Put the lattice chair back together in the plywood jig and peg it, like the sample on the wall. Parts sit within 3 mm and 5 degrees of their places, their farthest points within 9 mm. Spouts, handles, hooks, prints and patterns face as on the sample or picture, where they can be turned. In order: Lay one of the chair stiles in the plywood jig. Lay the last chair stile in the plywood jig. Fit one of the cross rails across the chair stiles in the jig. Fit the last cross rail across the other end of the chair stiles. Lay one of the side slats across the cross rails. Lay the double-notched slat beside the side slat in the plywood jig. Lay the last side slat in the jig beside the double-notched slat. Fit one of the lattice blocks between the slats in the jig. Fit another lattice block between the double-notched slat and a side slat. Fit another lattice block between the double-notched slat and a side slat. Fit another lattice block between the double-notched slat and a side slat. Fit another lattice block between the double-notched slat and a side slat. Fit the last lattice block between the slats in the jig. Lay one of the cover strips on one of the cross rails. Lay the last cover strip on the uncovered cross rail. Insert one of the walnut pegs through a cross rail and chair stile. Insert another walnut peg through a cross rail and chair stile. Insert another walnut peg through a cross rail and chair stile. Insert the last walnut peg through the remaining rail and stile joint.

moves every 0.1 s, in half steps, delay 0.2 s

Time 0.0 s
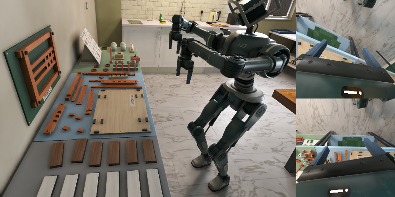C530 R552605604500600500537500407110e590572665 L557623519500600500535500406110e596577455

hold
R500504500 L500504500
R500514500e500514500 L500514500e500514500
R500530500e500530500 L500528500e500530500
R500542500e500542500 L500542500e500540500
R500550500e500546500 L500550500e500546500
R500548500e500546500 L500548500e500546500
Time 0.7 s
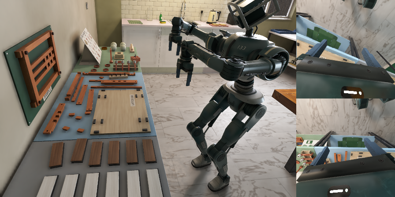C530 R552611604500600500537500407110e590578665 L557629519500600500535500406110e596582455

R500544500e500544500 L500546500e500544500
R500544500e500544500 L500544500e500544500
R500542500e500542500 L500542500e500544500
R500540500e500540500 L500540500e500540500
R500540500e500540500 L500540500e500538500
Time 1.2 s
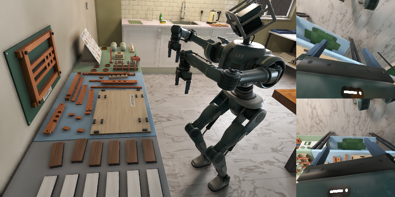C530 R552624604500600500537500407110e590590665 L557642519500600500535500406110e596595455

R500540500e500540500 L500538500e500540500
R500538500e500540500 L500538500e500540500
R500538500e500540500 L500538500e500540500
R500532500e500536498 L500532500e500536500
R500518500e500524500 L500520500e500524500
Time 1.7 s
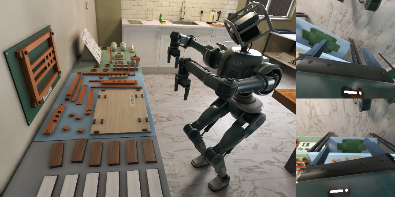C530 R552635604500600500537500407110e590601665 L557653519500600500535500406110e596606455

L500506500
hold
R500502500
hold
hold
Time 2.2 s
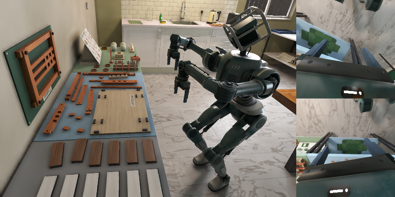C530 R552637604500600500537500407110e590604665 L557655519500600500535500406110e596609455

R504500503 L500500498500506500460
R513500510 L499500494500516500460
R529498523 L499500490500526500460
R542496533 L498502486500532500460
R536498528e522544511 L499502488500524500460
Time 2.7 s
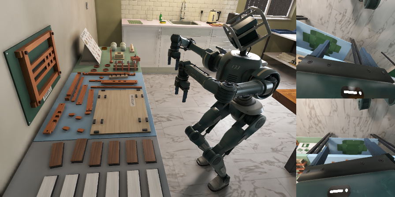C530 R556637608500600500537500407110e592609666 L556655518500600500521500402081e596609454

R520500516 L499500494500514500461
R513500510 L500500496500510500500
R511498509 L500500496500508500500
R511500509e515496508 L500500496500508500500
R511500509 L499500494500508500500
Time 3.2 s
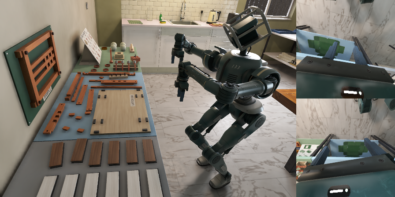C530 R562636612500600500537500407110e597616668 L556655516500600500508500400038e597609453

R511498511 L499500494500508500500
R511498511 L500500496500508500500
R513500508 L499500494500516500500
R511498509 L497500488500528500500
R509498507e517488508 L496500482500534500500
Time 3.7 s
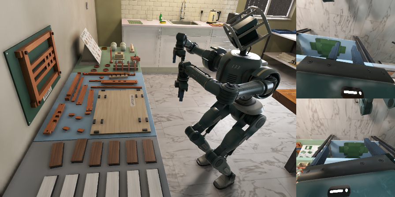C530 R565636614500600500537500407110e601616670 L556655515500600500499500400038e598610452

Re511488507 L498500480500536500500
L498502480500538500500
L498500482500538500500
L498500482500538500500
L498500482500538500500
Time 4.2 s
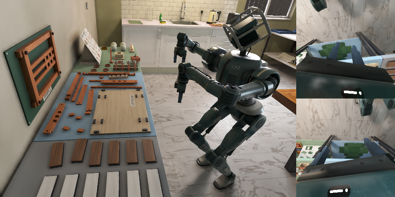C530 R566636615500600500537500407110e604614671 L555656510500600500465500406038e599610449

L496500482500536500500
L496500482498536500500
L498500482498538500500e509492489
Re500500500 L498500480500538500500
L498500482500538500500
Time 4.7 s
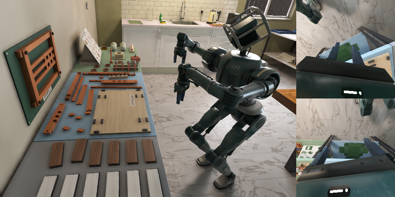C530 R566636615500600500537500407110e603615670 L554656505500600500434500425038e601610446

R500500500 L498500482500538500500
L498502482500536500500
L496500482500536500500
L498500482500538500500
L498500480500538500500
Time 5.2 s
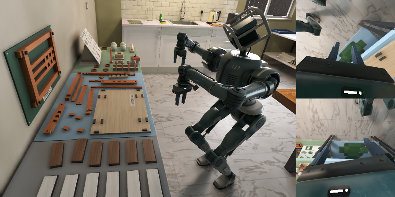C530 R566636615500600500537500407110e604614671 L553656499500600500410500456038e603610443

L498500480500536500500
L496500482500536500500
L496500482500538500500
L498500482500538500500
L498500482500538500500
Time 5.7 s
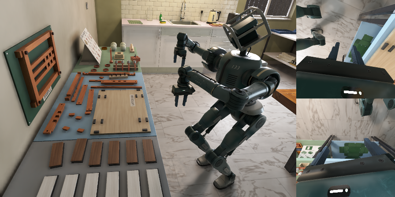C530 R566636615500600500537500407110e604614671 L553656494500600500400500491038e605611441

L498500482500538500500
L496500482500536500500
L496500482500536500500
L498500484500536500500
L498500486500532500500
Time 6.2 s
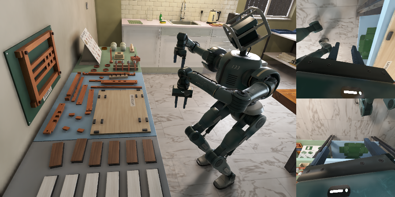C530 R566636615500600500537500407110e604614671 L552656490500600500403500523038e607611438

L499500492500522500500
hold
hold
hold
hold
